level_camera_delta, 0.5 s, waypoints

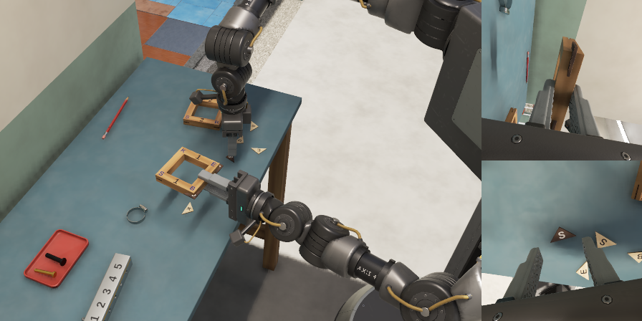R -14 961 971, 0 100 1, -3 -1 100, 50. L -69 889 784, -85 0 52, 0 -100 0, 19. Camera 1014, 1 73 69, 100 -1 0

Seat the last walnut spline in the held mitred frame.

R501542501499493499500 L500500500500500500481
